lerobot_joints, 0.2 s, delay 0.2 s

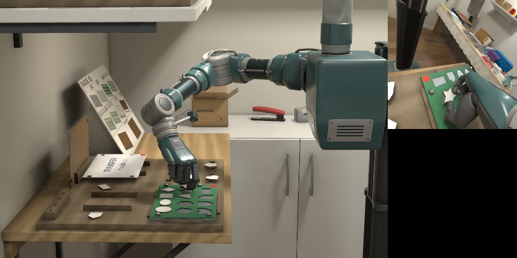R joints 89 40 -104 101 123 -64 -78, 426 -34 36, 0 0 -100, -59 81 0, 10, tips 18 29 107, 18 63 108, 6 45 63, -10 43 56, -22 42 51. Torso joints 712. Base. Camera 332 1579 571, 4 -97 -23, -100 -4 -1
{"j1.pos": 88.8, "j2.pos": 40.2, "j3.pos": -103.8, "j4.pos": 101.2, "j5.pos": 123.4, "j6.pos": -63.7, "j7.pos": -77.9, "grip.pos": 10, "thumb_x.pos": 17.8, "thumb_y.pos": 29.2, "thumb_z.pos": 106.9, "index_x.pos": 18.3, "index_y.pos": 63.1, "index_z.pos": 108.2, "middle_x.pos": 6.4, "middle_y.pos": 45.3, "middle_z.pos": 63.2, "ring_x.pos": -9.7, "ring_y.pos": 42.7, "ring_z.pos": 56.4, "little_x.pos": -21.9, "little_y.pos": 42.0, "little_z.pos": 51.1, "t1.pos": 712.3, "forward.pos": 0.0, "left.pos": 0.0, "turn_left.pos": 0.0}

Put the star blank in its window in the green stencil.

{"j1.pos": 87.9, "j2.pos": 39.5, "j3.pos": -103.8, "j4.pos": 100.2, "j5.pos": 123.2, "j6.pos": -63.8, "j7.pos": -79.0, "grip.pos": 0, "thumb_x.pos": 17.8, "thumb_y.pos": 33.7, "thumb_z.pos": 104.4, "index_x.pos": 19.3, "index_y.pos": 56.1, "index_z.pos": 104.9, "middle_x.pos": 6.4, "middle_y.pos": 44.9, "middle_z.pos": 63.4, "ring_x.pos": -9.9, "ring_y.pos": 42.8, "ring_z.pos": 56.2, "little_x.pos": -21.6, "little_y.pos": 42.0, "little_z.pos": 51.6, "t1.pos": 712.2, "forward.pos": 0.1, "left.pos": 0.0, "turn_left.pos": 0.0}
